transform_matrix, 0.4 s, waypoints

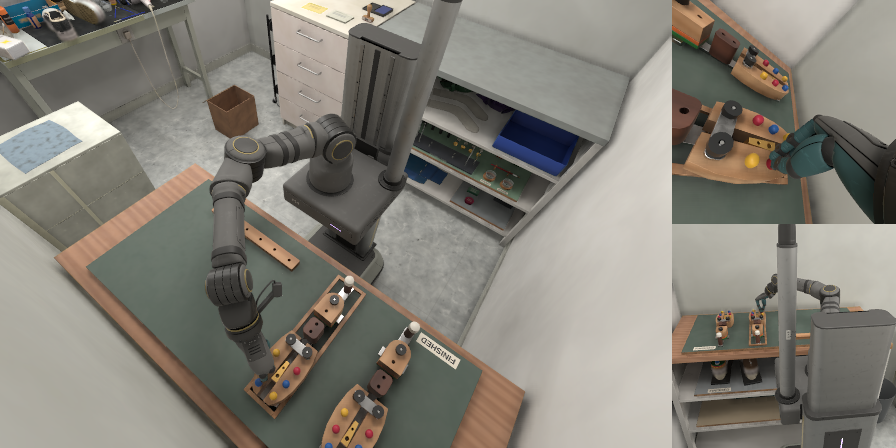R 581 232 72, 0 0 -100, 50 87 0, 0, tips 12 35 104, 19 41 105, 4 37 103. Base. Camera 629 386 773, -49 -30 -82, -59 80 7
matrix: -0.868 0.497 0.004 0.581 0.497 0.868 0.002 0.232 -0.003 0.004 -1.000 0.072; gripper: 0.000; thumb: 0.012 0.035 0.104; index: 0.019 0.041 0.105; middle: 0.004 0.037 0.103
base: 0.000 0.000 0.000

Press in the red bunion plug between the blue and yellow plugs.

matrix: -0.868 0.497 -0.004 0.580 0.497 0.868 -0.001 0.233 0.002 -0.003 -1.000 0.083; thumb: 0.013 0.038 0.103; index: 0.017 0.039 0.104; middle: 0.003 0.041 0.105
